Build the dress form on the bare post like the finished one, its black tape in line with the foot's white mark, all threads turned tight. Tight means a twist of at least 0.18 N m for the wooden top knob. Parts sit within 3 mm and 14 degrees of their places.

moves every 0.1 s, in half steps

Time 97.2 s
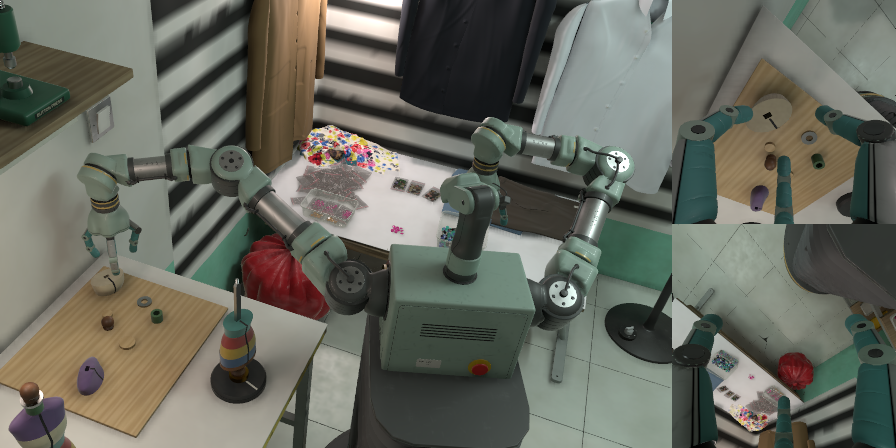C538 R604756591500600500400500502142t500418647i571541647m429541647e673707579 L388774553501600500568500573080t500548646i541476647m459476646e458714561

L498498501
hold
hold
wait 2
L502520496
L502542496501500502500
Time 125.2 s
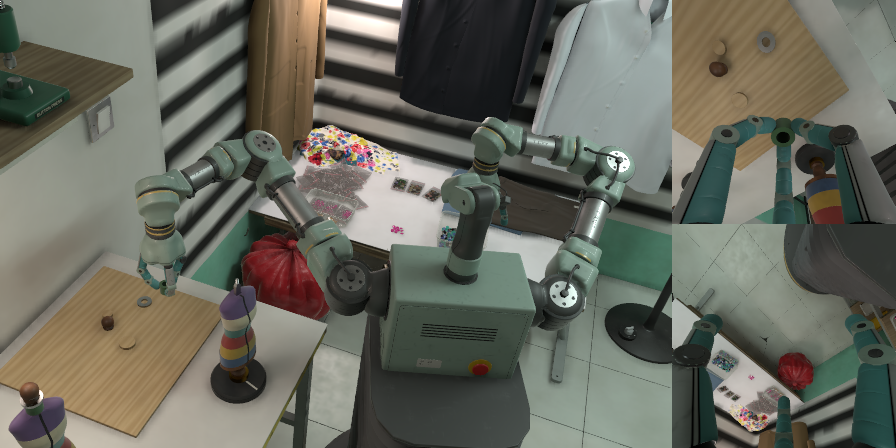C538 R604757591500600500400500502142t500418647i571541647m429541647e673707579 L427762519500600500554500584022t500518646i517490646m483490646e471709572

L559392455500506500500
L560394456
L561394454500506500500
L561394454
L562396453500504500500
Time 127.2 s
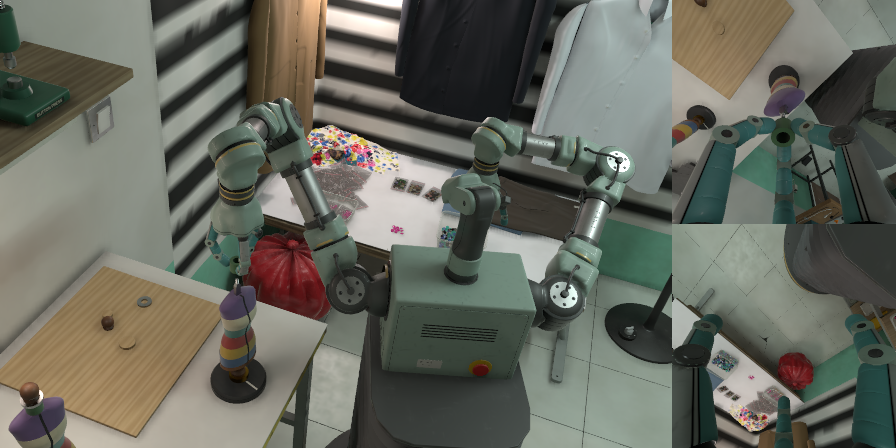C538 R604756591500600500400500502142t500418647i571541647m429541647e673707579 L470713487499600500561500579022t500517646i516490646m483490646e482676551

L501530497
L503524498
L502518496
L503514498
L502514499
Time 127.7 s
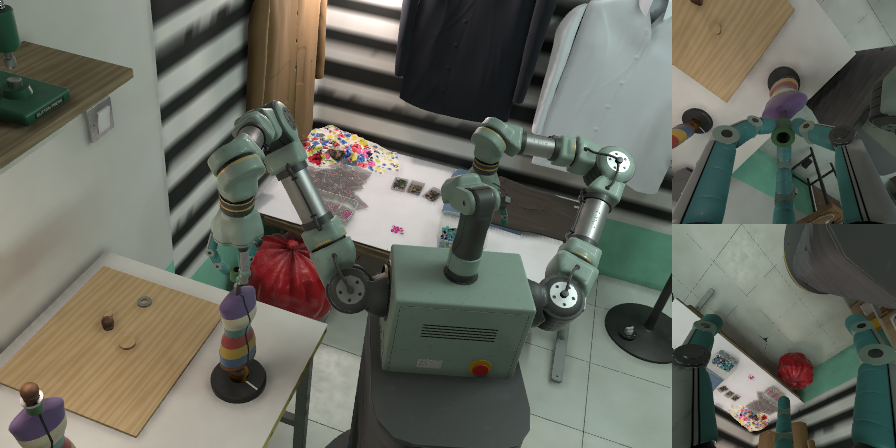C538 R604756591500600500400500502142t500418647i571541647m429541647e673707579 L470718487499600501562499579022t500517646i516490646m483490646e479679551

L502514499
L501516497
L502516496
L502518496
L503520498
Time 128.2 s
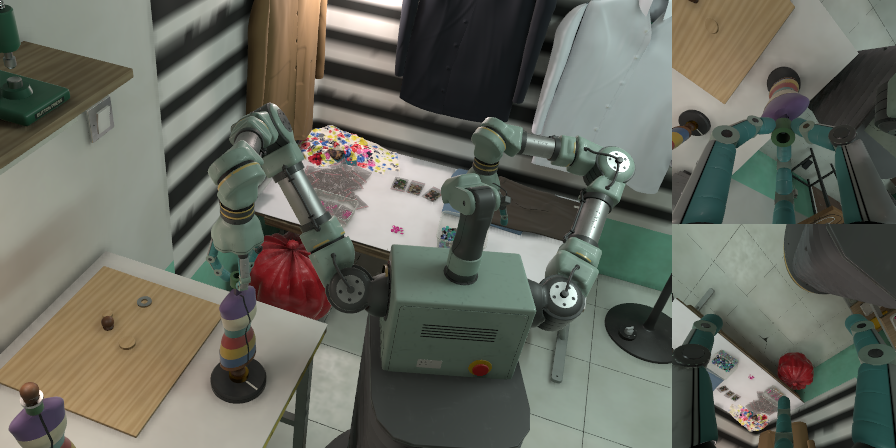C538 R604756591500600500400500502142t500418647i571541647m429541647e673707579 L470722487499600501562499579022t500517646i516490646m483490646e477681552

L502522499
L502524499
L501522497
L502518496
L502512496
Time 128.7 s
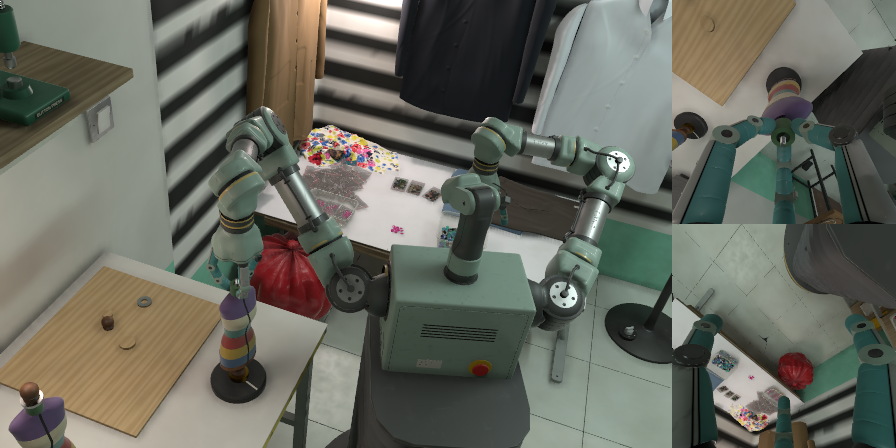C538 R604756591500600500400500502142t500418647i571541647m429541647e673707579 L470728487499600501562499579022t500517646i516490646m483490646e474684553

Lt500495498i492504497m507505497
Lt500498499i497501499m503502499
L502496499t500501500i501500500m499500500
Lt500502500i502499500m498499500
Lt500503500i503498500m497498500
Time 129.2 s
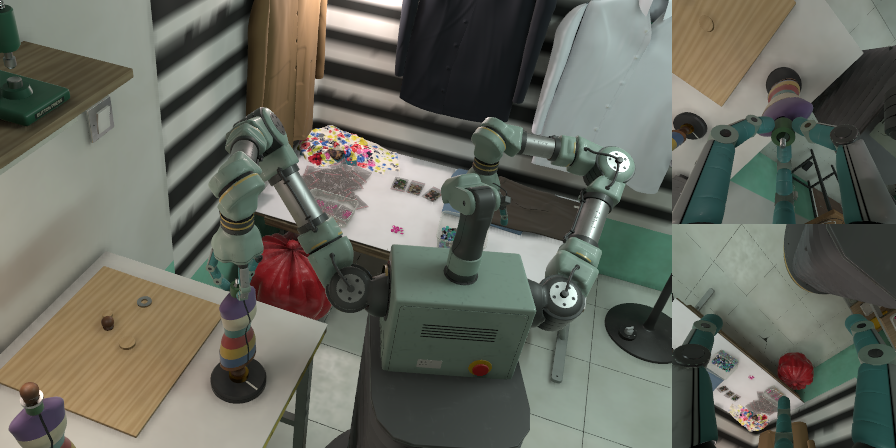C538 R604756591500600500400500502142t500418647i571541647m429541647e673707579 L470728487499600501562499579025t500519646i518489646m481490646e474684553

Lt500504500i503498500m497498500
Lt500508500i506497500m494496500
Lt500507500
Lt500505500i504498500
hold
Lt500505502i505497502m496498502
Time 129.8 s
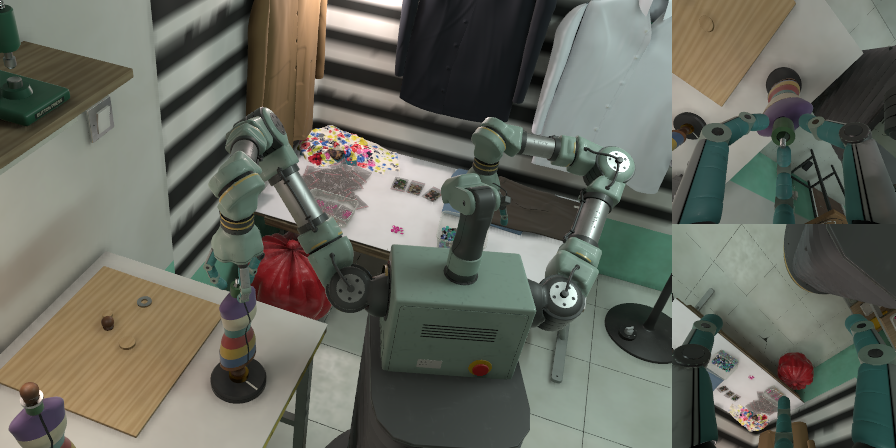C538 R604756591500600500400500502142t500418647i571541647m429541647e673707579 L470728487499600501562499579041t500528646i524486646m475486646e474684553

Lt500520505i517490505m484491505
Lt500538504i533481504m468481504
Lt500546499i540477499m460477499
Lt500532496i531482495m468482495
Lt500520495i518490495
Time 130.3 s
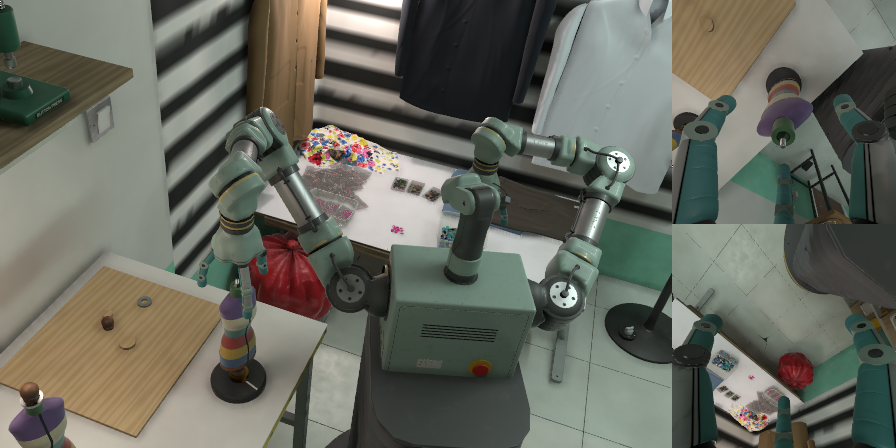C538 R604756591500600500400500502142t500418647i571541647m429541647e673707579 L470728487499600501562499579132t500575649i564463650m436463649e474684553

hold
hold
L502476496t500498500i499500500m501500500
L500452500t500486500i492505500m509505500
L482428513t500487500i490506500m511506500
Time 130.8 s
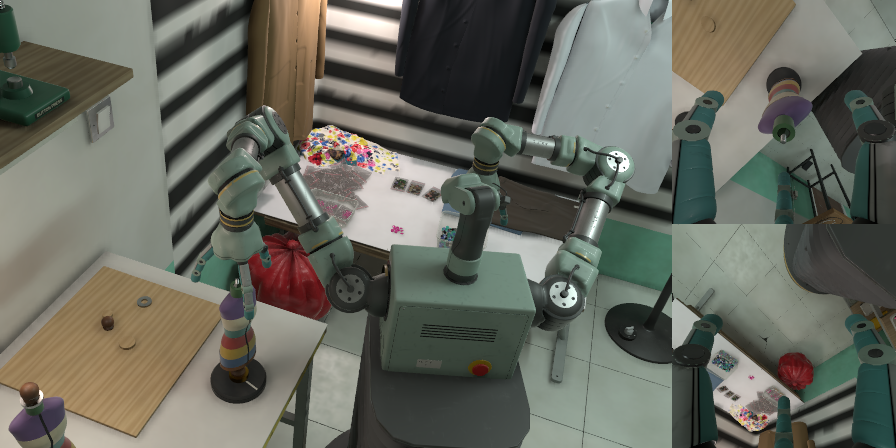C538 R604756591500600500400500502142t500418647i571541647m429541647e673707579 L469725487499600501561499579141t500578647i568461647m432461647e475682553

L462420530t500489499i491505499m510506499
L438438552500498500500t500494499i492505499m509505499
L418466566500496500500t500495500i491505500m510506500
L409502574t500495500i490506500m511506500
L409530574501496502500t500494500i490506500m511506500
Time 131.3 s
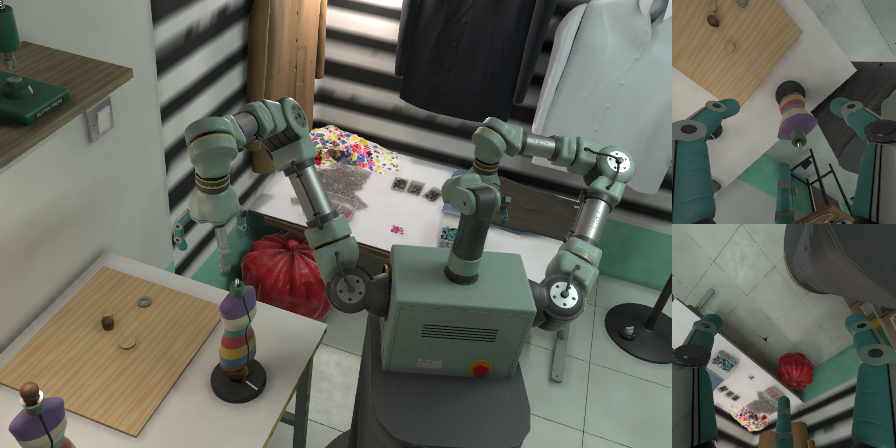C538 R604757591500600500400500502142t500418647i571541647m429541647e673707579 L458714497500600501560499580110t500565647i555469647m447470646e484679556

L415556568501496502500t500493500i490506500m511506500
L422570564501494502500t500492500i490506500m511506499
L428582558t500492500i490506498m511506495
L433586555501496502500t500491500i490506494m510506491
L435592551501496502500t500491500i490506490m511507488
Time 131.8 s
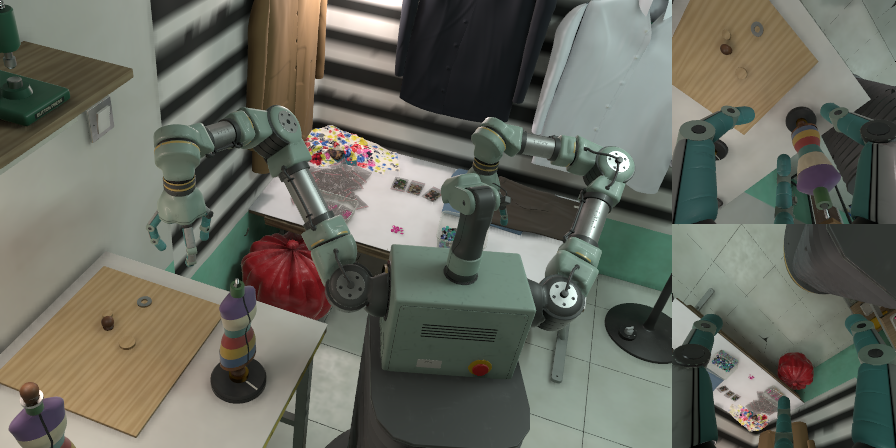C538 R604757591500600500400500502142t500418647i571541647m429541647e673707579 L438730513500600501558500582075t500553647i538478645m466480642e479690565

L439594549500496500500t500491500i489506488m504503494
L440596548500496500500t500488493i496502494m504502494
L442596547500496500500t500488489i496502495m502501497e475570532
L442596547501496502500t500488487m502501498
L442598547501496502500t500488495i491505495m507504497
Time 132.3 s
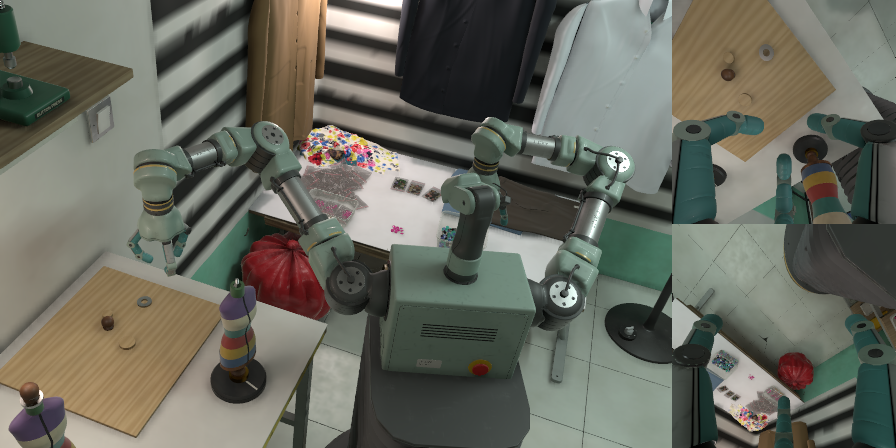C538 R604756591500600500400500502142t500418647i571541647m429541647e673707579 L425751524500600500555500584049t500535637i528484633m473484633e473704572

L442598547501496502500t500501501i499500499m501500500
L444598546t500501499m499499500
L444598546501496502500t500499498i499500500m501501500
L445594545t500491496i490506495m510506495
L455580537501496502500t500499499i502500501m499499501
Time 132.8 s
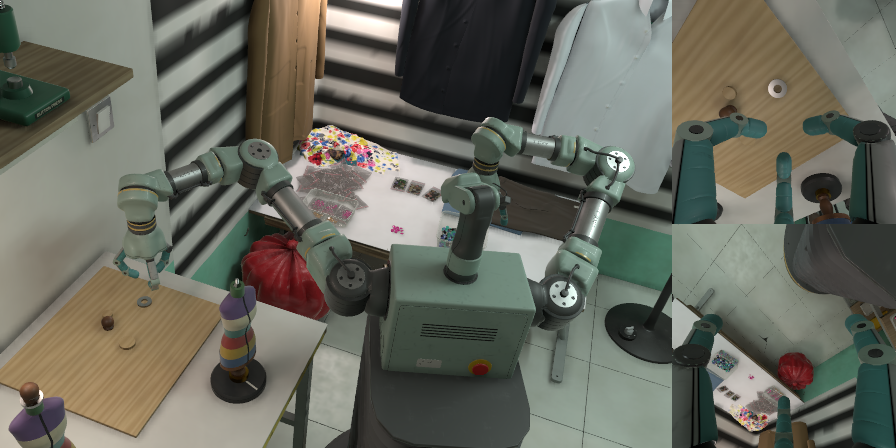C538 R604757591500600500400500502142t500418647i571541647m429541647e673707579 L412774535500600500553500585039t500529634i523487631m477487631e469718575

L466558528t500502499i504498502
L482532516m493496503
hold
hold
L503496498500500500500
